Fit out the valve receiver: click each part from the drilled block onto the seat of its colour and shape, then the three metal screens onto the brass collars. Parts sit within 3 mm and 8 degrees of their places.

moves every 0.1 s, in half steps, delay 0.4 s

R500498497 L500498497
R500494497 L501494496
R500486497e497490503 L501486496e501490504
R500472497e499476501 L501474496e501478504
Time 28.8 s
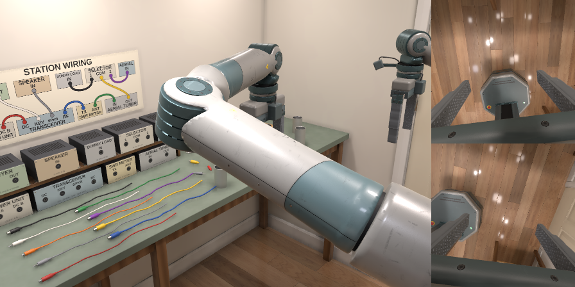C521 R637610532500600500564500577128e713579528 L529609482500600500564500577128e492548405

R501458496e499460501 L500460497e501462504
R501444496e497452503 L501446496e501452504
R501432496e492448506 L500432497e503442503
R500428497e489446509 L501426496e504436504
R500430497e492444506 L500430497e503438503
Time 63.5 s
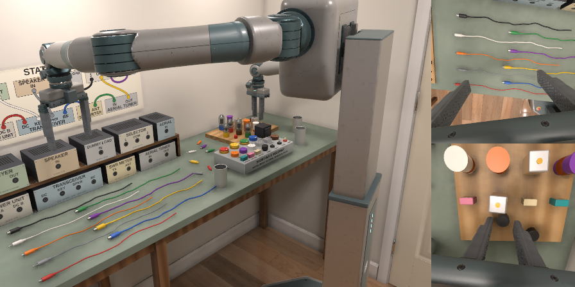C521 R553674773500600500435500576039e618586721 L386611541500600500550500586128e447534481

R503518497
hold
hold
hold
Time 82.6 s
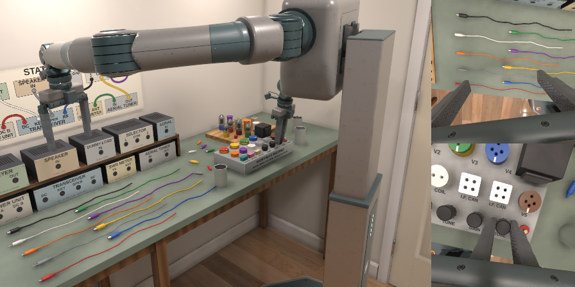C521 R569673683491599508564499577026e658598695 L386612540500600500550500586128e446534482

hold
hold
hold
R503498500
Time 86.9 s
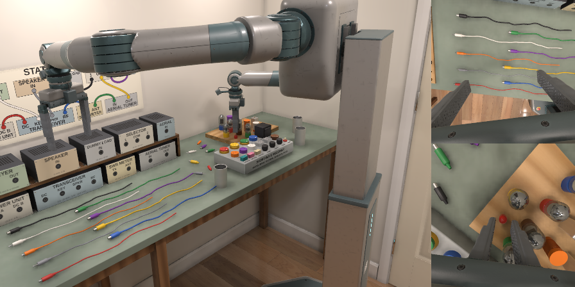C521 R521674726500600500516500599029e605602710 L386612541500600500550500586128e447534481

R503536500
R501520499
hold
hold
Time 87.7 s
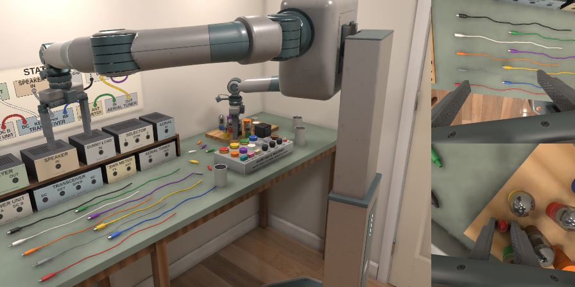C521 R521683726500600500516500599029e604605708 L386611541500600500550500586128e447534481

hold
hold
R503494500
R501478499
R501456499
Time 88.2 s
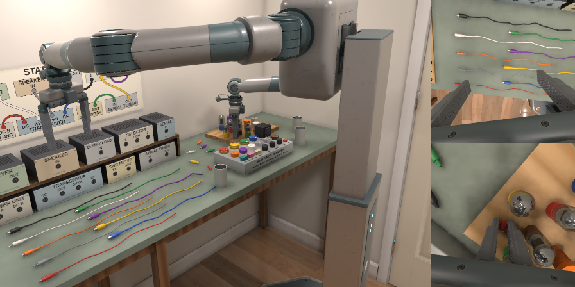C521 R521683726500600500516500599016e604605708 L386611541500600500550500586128e447534481

R506426497
R514400491
R537386480500494500500
R562386463499490499500
R592406444499484499500
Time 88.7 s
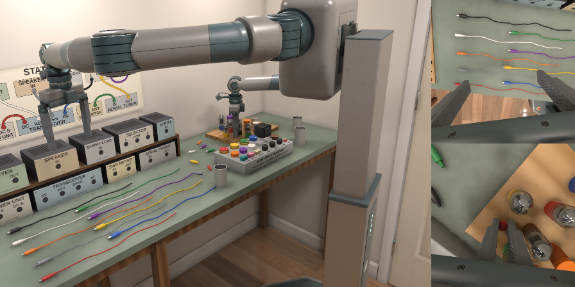C521 R521680726500600500517500599016e604604709 L386612541500600500550500586128e447534481

R613426431499480499500
R627452423499476499500
R634470419499474499500
R637484416497474497500
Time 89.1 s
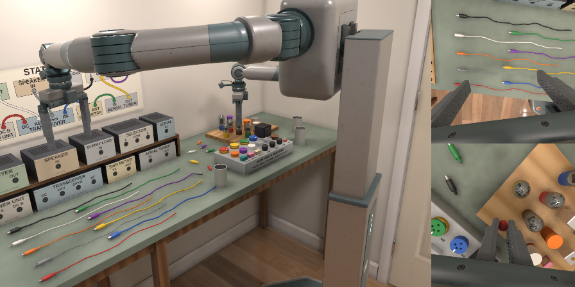C521 R526663722499600501514500599016e610599713 L386612541500600500550500586128e447534481

R637494416497474497500
R637506416499474499500
R634518416497476500500e605418497
R623534421497480500500
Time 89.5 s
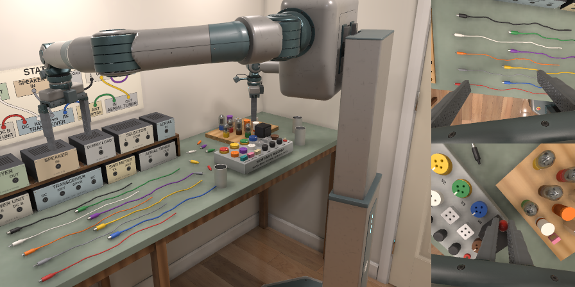C521 R547655710500600501500499600016e633588716 L386611541500600500550500586128e447534481

R606548433497484500500
R575558453
R546560470
R523544486
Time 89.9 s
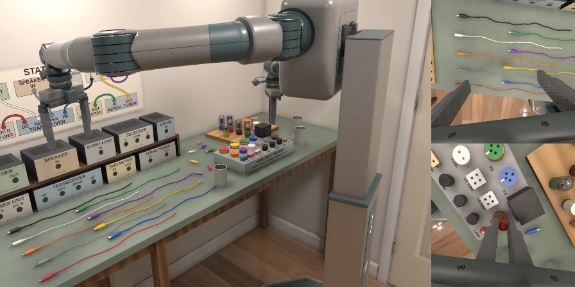C521 R566657699500600501488499599016e646579716 L386611541500600500550500586128e447534481

R511524494500498500500
R506508497
hold
hold
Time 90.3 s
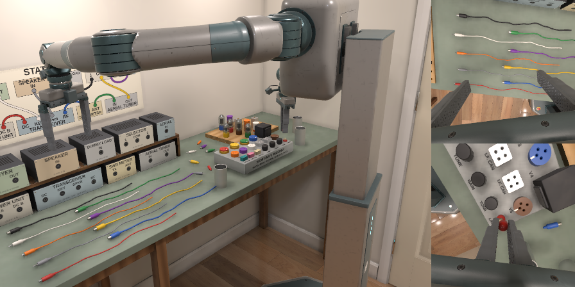C521 R577666691500600500483500598016e655574714 L386611541500600500550500586128e446534481

hold
R501508499
R501516499
R501522499
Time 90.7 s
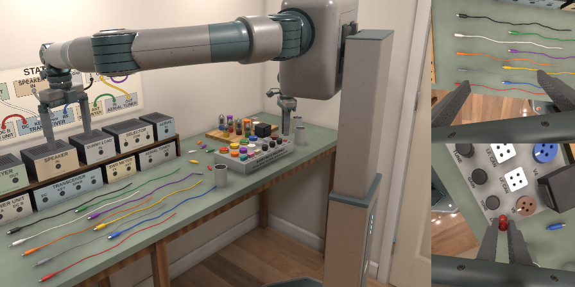C521 R578667691500600500482500598016e656574713 L386611541500600500550500586128e446534481

R501522499
R503522500
R503522500
R503524500
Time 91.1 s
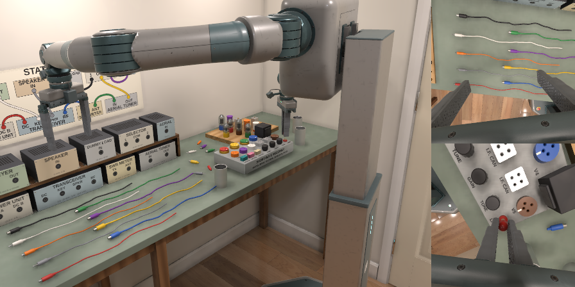C521 R577669691500600500482500598016e656575713 L386611541500600500550500586128e446534481

R501524499
R501524499
R501526499
hold
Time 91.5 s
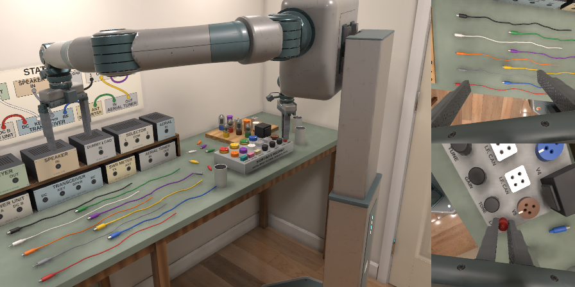C521 R578672691500600500482500598016e656577712 L386611541500600500550500586128e446534481

R503526500
hold
hold
hold
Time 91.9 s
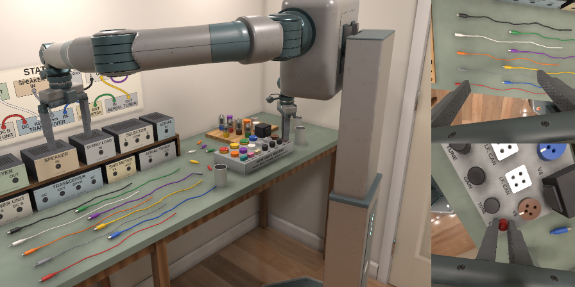C521 R578674691500600500482500598016e655579711 L386611540500600500550500586128e446534481

hold
R503510500
R503498500
R503496500
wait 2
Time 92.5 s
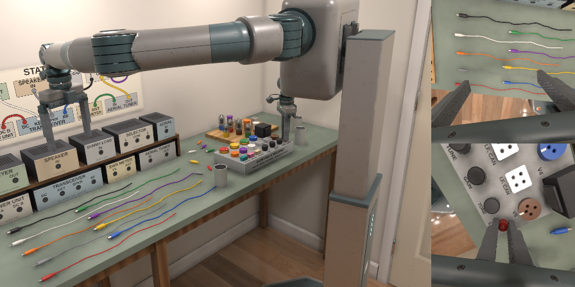C521 R577674691500600500482500598016e655579711 L386612541500600500550500586128e446534482

hold
hold
hold
R501498499
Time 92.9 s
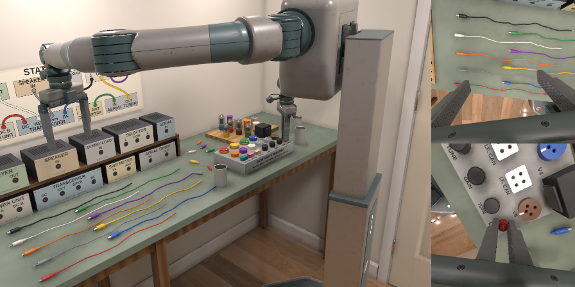C521 R577674691500600500482500598016e656579711 L386612541500600500550500586128e446534481

hold
hold
hold
hold
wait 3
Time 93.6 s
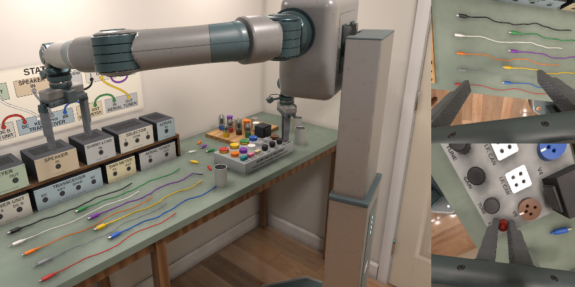C521 R577674691500600500482500598016e656579711 L386611541500600500550500586128e446534481

R501498499500500500510
R501498499500500500509
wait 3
R503488500
R501468501
R496442513500502500500
R486422528500504500500
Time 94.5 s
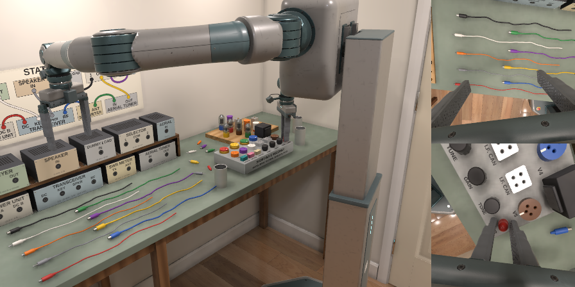C521 R577674691500600500482500598025e656579711 L386611541500600500550500586128e446534481

R472418554501512501500
R455424582501518501500
R443442604503526503500
R436458619503530503500
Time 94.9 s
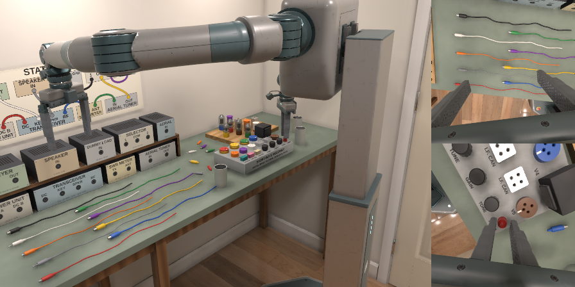C521 R577667692500600500483500598025e655574714 L386611541500600500550500586128e446534481

R431474626501534504500
R430486628501538504500
R429496629503540506500
R427502631504542507500
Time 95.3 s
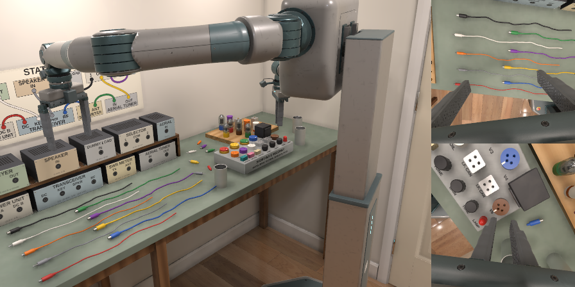C521 R569657707499600501494499600025e651570718 L386611541500600500550500586128e446534481

R427506631504544507500
R427510631504544507500
R429512629504544507500
R429514629503544506500
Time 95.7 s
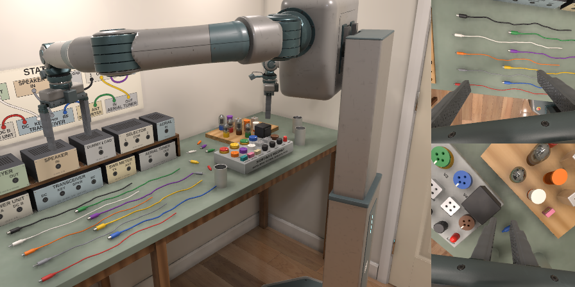C521 R557656727497600502515499599025e644576718 L386611541500600500550500586128e446534481

R429514629503542506500
R429514629503540506500
R429518629506538506500
R429522629506536506500
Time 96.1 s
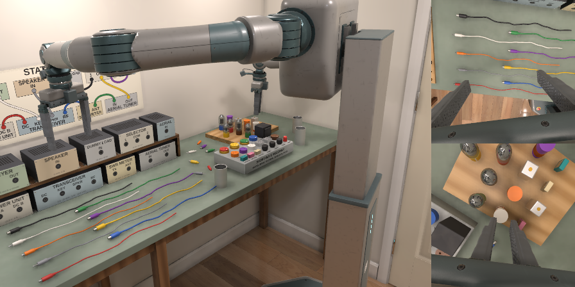C521 R547657745495600503535499594025e635583718 L386611541500600500550500586128e447534481

R434532621504532504500
R440542609504526504500
R454550584503520503500
R471554555
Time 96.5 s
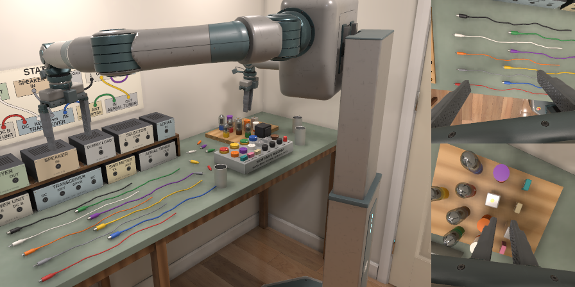C521 R534660768492600505557500582025e613589719 L386611541500600500550500586128e447534481

R486544531
R497528514
hold
hold
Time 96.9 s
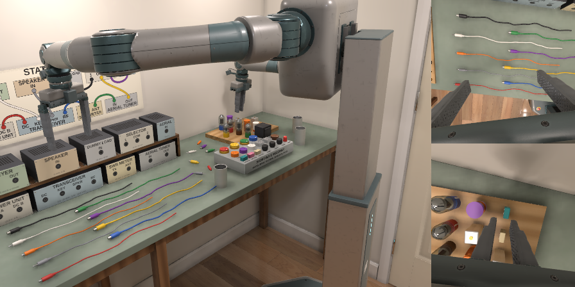C521 R526668782491599506567501575025e593589719 L386612541500600500550500586128e447534481

hold
hold
hold
hold
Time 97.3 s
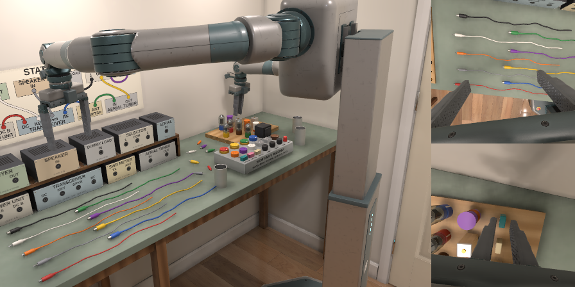C521 R525671784491599507567500574025e589589718 L386611541500600500550500586128e447534481

hold
R501498496
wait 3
R503518497
R501536499
R501550499
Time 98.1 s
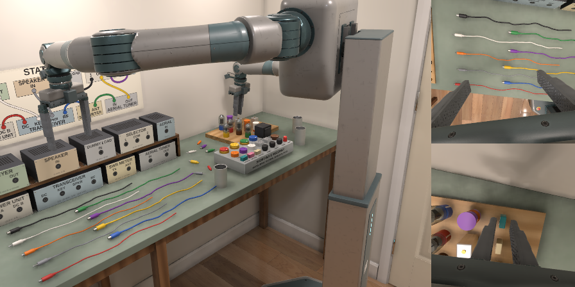C521 R525671784491599508567500574025e589589718 L386611541500600500550500586128e447534481

R501550499
R503536497
R503520497
hold
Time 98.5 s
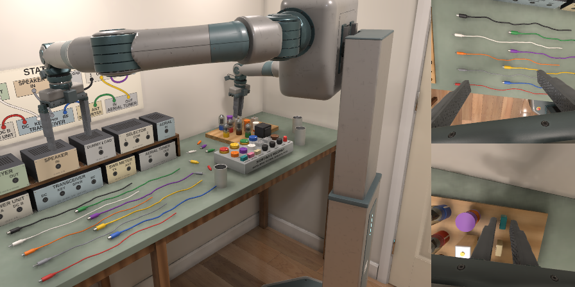C521 R525675784491599507567500574025e588590717 L386611541500600500550500586128e447534481

hold
hold
hold
R501498499501500501474
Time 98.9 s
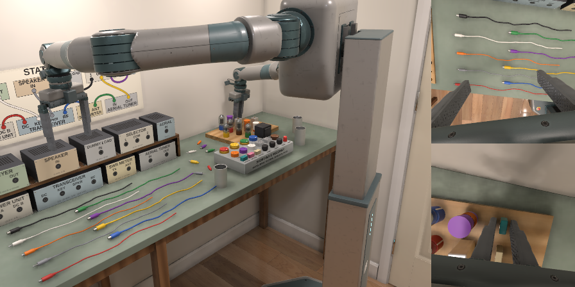C521 R525681784491599507567500574025e584591716 L386611541500600500550500586128e447534481

hold
hold
R501498499500500500500
R501488499
R501470499
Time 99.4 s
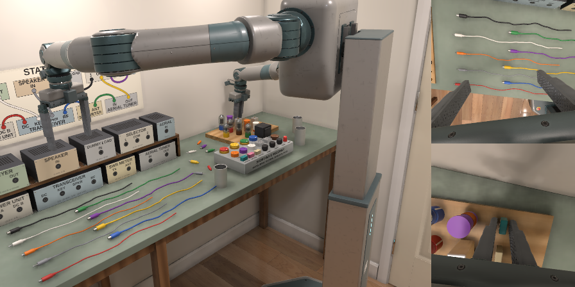C521 R525681784491599508567500574012e585592716 L386611541500600500550500586128e447534481

R501440499
R504412499
R504390484500498500500
R504382459500494500500
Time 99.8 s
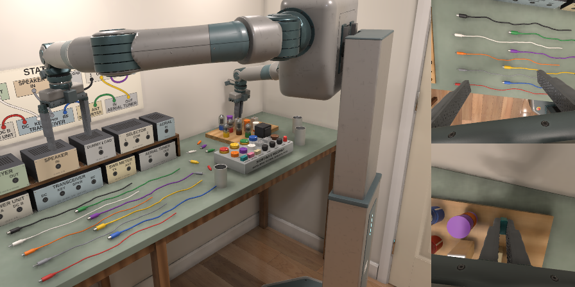C521 R525680784491599508567500574011e585591716 L386611541500600500550500586128e447534481

R502388426499486499500
R502406395499478499500
R503430371497470497500
R505454356497464497500
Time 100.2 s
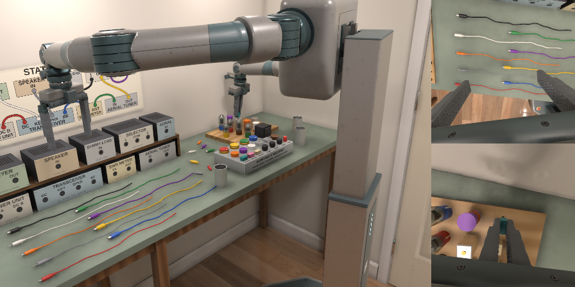C521 R525667784491599508567500574011e594589719 L386611541500600500550500586128e447534481

R505472347496458496500
R506484343496454496500
R505492342494452497500e538508493
R503498343496450499500
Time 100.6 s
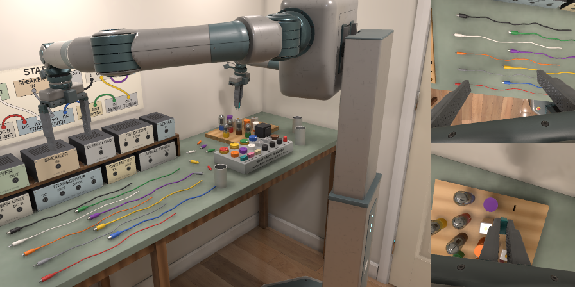C521 R525653768491599508558498582011e606589719 L386611541500600500550500586128e447534481

R503502346496450499500
R503506349496448499500
R503508351496448499500
R502508356496448499500
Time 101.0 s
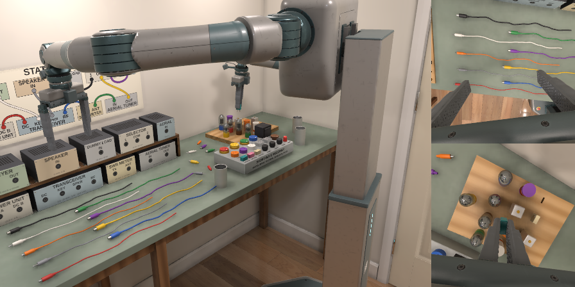C521 R525650745491599505537498593011e614591718 L386611541500600500550500586128e447534481

R502508356497448500500
R503508357497448500500
R503506357497448500500
R503506357497448500500
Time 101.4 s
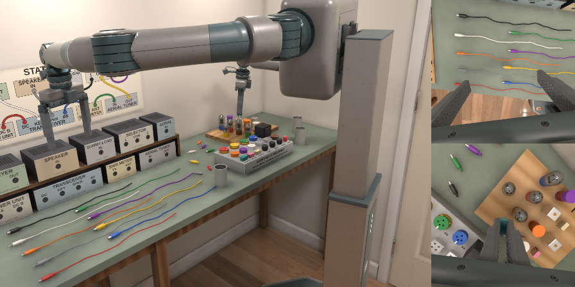C521 R526651722491600502510499599011e617593716 L386611541500600500550500586128e447534481

R503506354497448500500
R502506350499450501500
R503506349499450501500
R503506346497452503500
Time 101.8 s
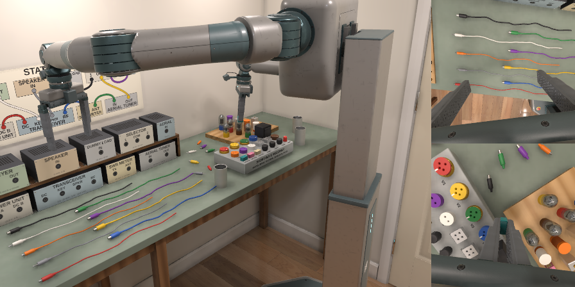C521 R526653700491600499482500598011e615597714 L386611541500600500550500586128e447534481

R505506347497454503500
R503506346497458503500
R503510351497462503500e432538461
R502518361499468501500e435536461
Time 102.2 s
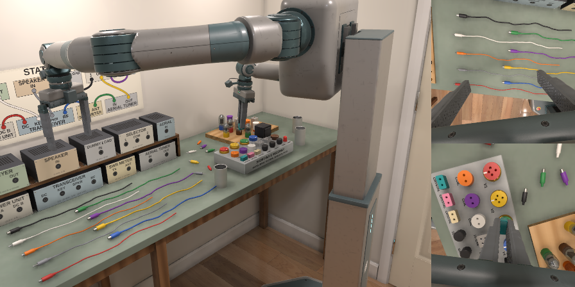C521 R526654677492600496456500590011e609603709 L386612541500600500550500586128e447534481

R505528387499476501500e449532464
R504538417499482501500
R504536450
R504526476
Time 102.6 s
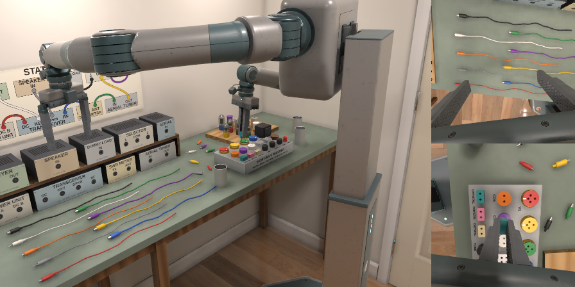C521 R526655653491599493437500578011e599610703 L386612541500600500550500586128e447534481

R504512490
hold
hold
hold
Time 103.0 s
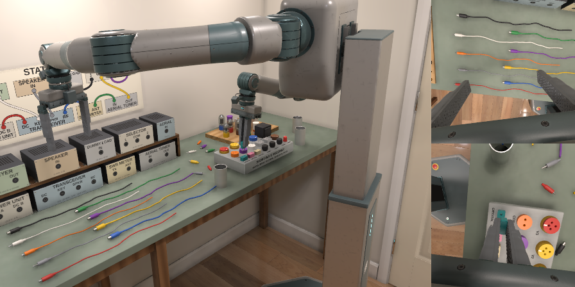C521 R526660641492599492430500572011e595614699 L386612541500600500550500586128e447534481

hold
hold
R503500503
hold
hold
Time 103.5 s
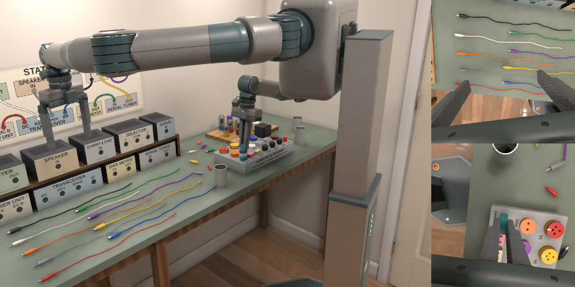C521 R526662640492599492430500571011e596615698 L386612541500600500550500586128e447534481

hold
R503508503
R501518504
R503524503
R503524503
R503522500
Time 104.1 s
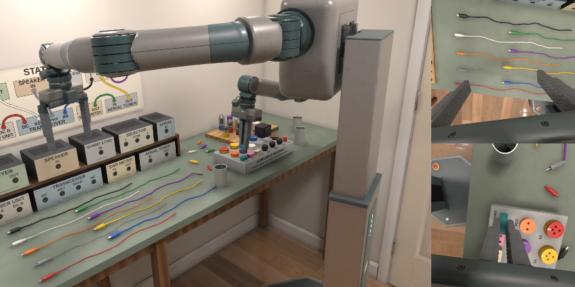C521 R526662640492599492430500571011e596615698 L386612541500600500550500586128e447534481

R503522500
R501526501
R503528500
R501528499
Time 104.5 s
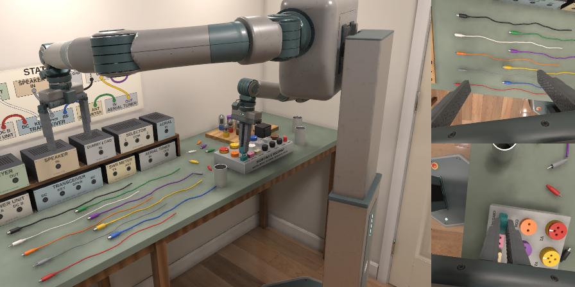C521 R526666640492599492430500571011e597615698 L386612541500600500550500586128e447534481

R500530500
hold
hold
hold
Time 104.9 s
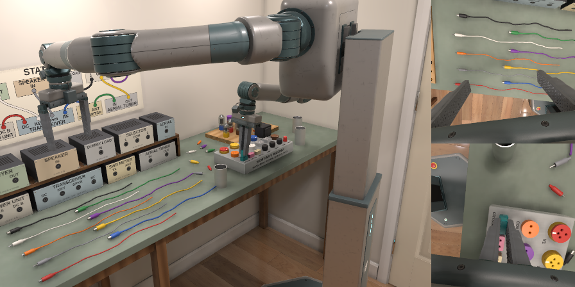C521 R526669640492599492430500571011e598616697 L386611541500600500550500586128e447534481

hold
hold
hold
R501514501
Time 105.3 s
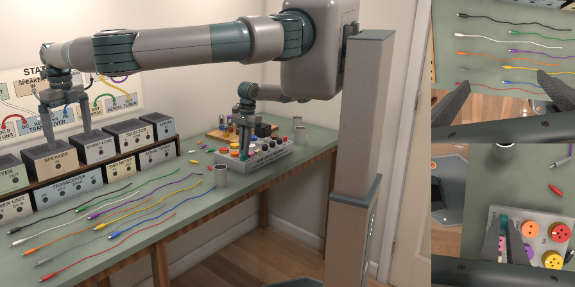C521 R526669640492599492430500571011e598616697 L386611541500600500550500586128e446534482

R503498503
R503496503
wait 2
R501494501
hold
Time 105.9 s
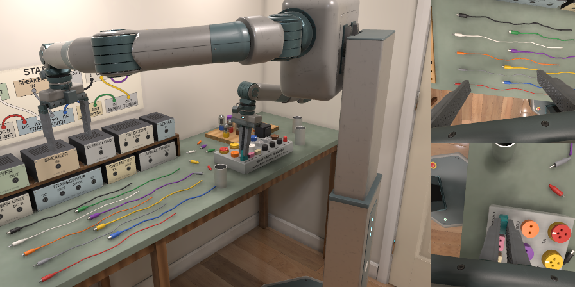C521 R526669640492599492430500571011e598616697 L386612541500600500550500586128e446535481

hold
R503498500
hold
hold
